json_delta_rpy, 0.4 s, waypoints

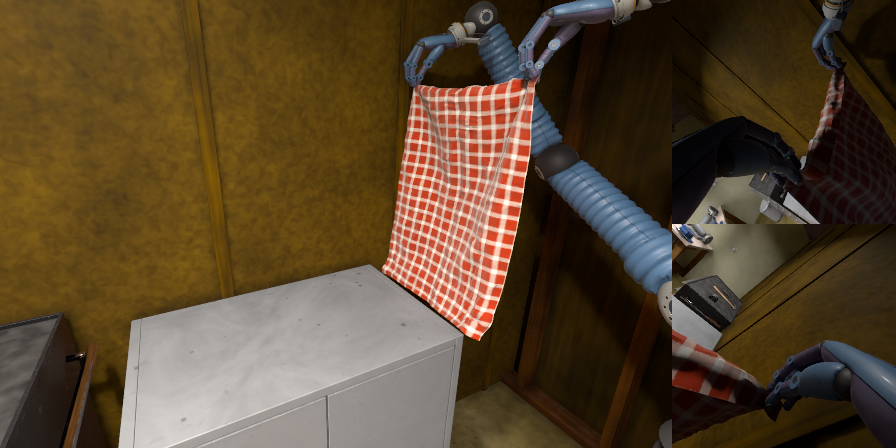R 532 -778 1498, 37 -14 -92, 93 11 36, 0, tips 15 33 144, 24 47 143, 7 48 143, -11 41 138. L 376 -433 1498, 39 -15 -91, -85 33 -41, 0, tips 14 -32 144, 24 -46 142, 6 -46 143, -10 -42 138. Camera 796 334 1455, -2 -94 -33, -100 2 -1

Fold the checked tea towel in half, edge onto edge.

{"right": {"position": {"x": 1.4, "y": -1.8, "z": 10.6}, "rotation": {"roll": -0.2, "pitch": -0.8, "yaw": 0.2}, "thumb": {"thumb_x": 0.9, "thumb_y": 14.0, "thumb_z": -1.0}, "index": {"index_x": -2.3, "index_y": -8.5, "index_z": -3.8}, "middle": {"middle_x": -0.5, "middle_y": -6.0, "middle_z": -2.8}, "ring": {"ring_x": 0.0, "ring_y": 0.8, "ring_z": 0.0}}, "left": {"position": {"x": 0.8, "y": -2.2, "z": 10.7}, "rotation": {"roll": -0.2, "pitch": -0.6, "yaw": -0.6}, "thumb": {"thumb_x": 1.6, "thumb_y": -14.9, "thumb_z": -1.1}, "index": {"index_x": -2.2, "index_y": 7.6, "index_z": -3.7}, "middle": {"middle_x": -0.4, "middle_y": 5.1, "middle_z": -2.6}, "ring": {"ring_x": 0.0, "ring_y": 0.1, "ring_z": 0.0}}}
